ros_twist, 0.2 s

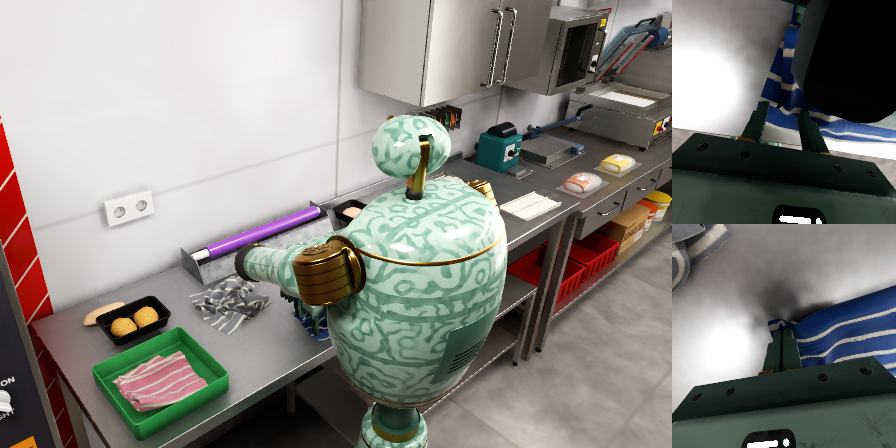R 455 -43 15, -2 -2 -100, 1 -100 2, 1. L 348 -42 19, 0 -4 -100, 0 -100 4, 41. Base. Camera -650 832 1105, 64 -59 -48, -67 -75 3

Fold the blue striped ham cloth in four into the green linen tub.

right_twist: {linear: {x: 0.000, y: 0.000, z: 0.000}, angular: {x: 0.00, y: 0.00, z: 0.00}}
right_gripper: {position: 0.000}
left_twist: {linear: {x: 0.000, y: 0.000, z: 0.000}, angular: {x: 0.00, y: 0.00, z: 0.00}}
left_gripper: {position: 0.041}
cmd_vel: {linear: {x: 0.000, y: 0.000}, angular: {z: 0.00}}
